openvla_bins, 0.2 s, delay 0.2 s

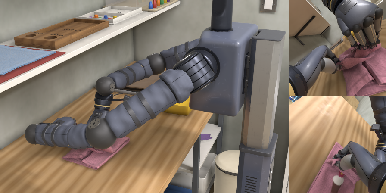R -154 180 1477, 14 80 58, -45 57 -68, 0, tips 13 35 125, 25 46 124, 3 51 125, -12 47 121, -28 49 109. L -273 157 1536, 28 56 78, -38 81 -45, 1, tips 13 -34 125, 17 -49 125, 3 -50 126, -13 -47 122, -28 -49 109. Base. Camera 798, -2 -92 -39

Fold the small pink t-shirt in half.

127 131 125 128 128 128 1 128 128 128 128 128 128 128 128 128 128 128 128 128 128 128 126 130 124 130 130 129 0 128 128 128 128 128 128 128 128 128 128 128 128 128 128 128 128 128 128
